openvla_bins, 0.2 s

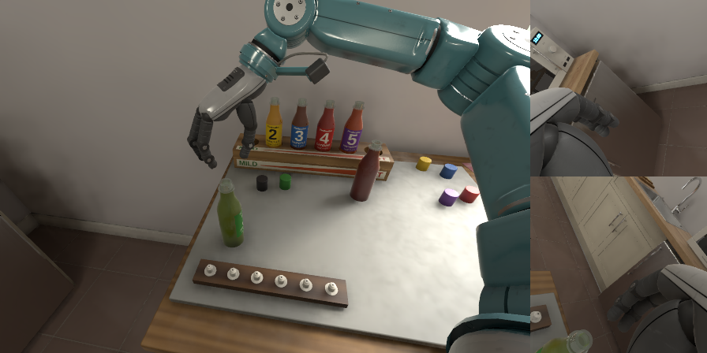R -64 -37 398, -5 79 61, -90 22 -36, 43, tips 15 18 124, 24 76 125, 7 75 126. L -486 154 8, 0 78 63, 58 51 -63, 96, tips 15 12 123, 21 -106 124, 4 -106 125. Base. Head -36 39. Camera 448, 0 -78 -63

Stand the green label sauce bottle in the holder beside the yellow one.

125 140 126 129 118 120 112 128 128 128 128 128 128 128 128 128 128 128 128 128 128 128 255 128 128 128 128 128 128 128 128 128 128 128 128 128 128
